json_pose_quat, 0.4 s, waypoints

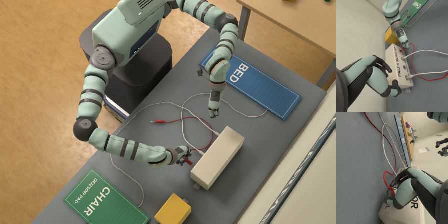R 622 -289 843, 42 0 -91, 0 100 0, 5, tips 14 26 91, 15 48 92, 6 38 53. L 612 -85 986, 18 9 -98, -45 90 0, 14, tips 14 -21 90, 14 -59 91, 5 -36 62. Base. Camera 882 -588 2280, -30 27 -92, 77 64 -6
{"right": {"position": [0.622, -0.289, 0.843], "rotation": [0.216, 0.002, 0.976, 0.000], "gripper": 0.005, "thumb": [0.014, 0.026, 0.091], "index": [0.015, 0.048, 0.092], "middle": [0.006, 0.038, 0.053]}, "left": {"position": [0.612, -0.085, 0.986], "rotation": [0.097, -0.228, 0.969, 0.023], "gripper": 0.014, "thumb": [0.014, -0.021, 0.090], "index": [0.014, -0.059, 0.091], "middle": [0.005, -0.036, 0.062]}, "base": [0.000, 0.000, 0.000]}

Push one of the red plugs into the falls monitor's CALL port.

{"right": {"position": [0.625, -0.289, 0.841], "rotation": [0.235, 0.006, 0.972, 0.001], "gripper": 0.000, "thumb": [0.015, 0.038, 0.085], "index": [0.018, 0.036, 0.085]}, "left": {"position": [0.612, -0.085, 0.985], "middle": [0.006, -0.036, 0.062]}}
